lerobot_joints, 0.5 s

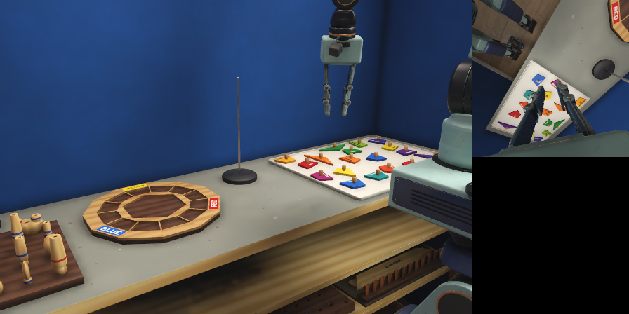R joints 77 30 103 126 -41 64 86, 388 24 251, 12 -9 -99, 64 77 1, 29. Torso joints 358. Base. Camera -365 811 448, 81 -51 -30, -53 -85 -2
{"j1.pos": 77.5, "j2.pos": 29.8, "j3.pos": 103.1, "j4.pos": 126.1, "j5.pos": -41.3, "j6.pos": 63.8, "j7.pos": 85.9, "grip.pos": 21, "t1.pos": 358.5, "forward.pos": 0.0, "left.pos": 0.0, "turn_left.pos": 0.0}

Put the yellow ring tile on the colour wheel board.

{"j1.pos": 76.0, "j2.pos": 32.1, "j3.pos": 83.0, "j4.pos": 120.2, "j5.pos": -50.8, "j6.pos": 59.8, "j7.pos": 87.8, "grip.pos": 21, "t1.pos": 358.3, "forward.pos": -0.2, "left.pos": -0.1, "turn_left.pos": 0.0}
